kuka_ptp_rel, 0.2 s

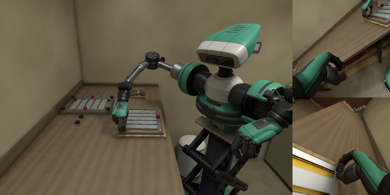R joints -39 111 38 112 113 -39 -24, 492 -237 47, 0 -1 -100, 63 78 -1, 19, tips 15 29 124, 24 62 125, 6 64 125, -9 40 58, -21 40 52. L joints 96 115 -59 140 113 -70 0, 327 310 194, -1 0 -100, -88 48 1, 16, tips 15 -31 125, 23 -62 126, 7 -62 126, -10 -40 66, -21 -39 59. Torso joints 211. Base. Camera 844 551 573, -49 -79 -38, -86 52 3

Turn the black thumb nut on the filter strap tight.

R: PTP_REL {A1 5.59, A2 0.85, A3 -5.61, A4 5.56, A5 -18.80, A6 2.06, A7 30.61}
R: GRIP(4.2)
R: SET_middle({middle_x 0.1, middle_y 1.0, middle_z 0.6})
R: SET_ring({ring_x -0.9, ring_y 0.9, ring_z -0.3})
R: SET_little({little_x -0.5, little_y 1.0, little_z -0.7})
L: GRIP(15.7)
